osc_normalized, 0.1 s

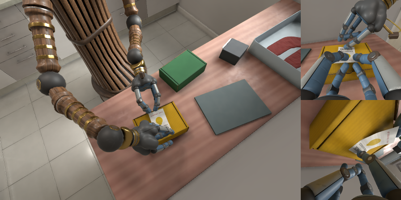R 831 -428 879, 38 51 -77, 35 70 63, 0, tips 0 26 161, 33 6 189, -1 35 190, -32 3 190. L 713 -351 891, 75 -59 -31, -27 -70 67, 23, tips 0 21 178, 21 0 178, 0 -21 179, -21 0 179. Base. Camera 925 -576 1575, -32 34 -89, 82 57 -8

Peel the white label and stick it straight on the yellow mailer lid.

[0.000, 0.000, 0.000, 0.000, 0.000, 0.000, 1.00, 0.000, 0.000, 0.000, 0.000, 0.000, 0.000, 0.000, 0.000, 0.000, 0.000, 0.000, 0.000, -0.003, -0.008, 0.001, 0.000, 0.000, 0.000, 0.76, 0.000, 0.000, 0.000, 0.000, 0.000, 0.000, 0.000, 0.000, 0.000, 0.000, 0.000, 0.000, 0.000, 0.000, 0.000]
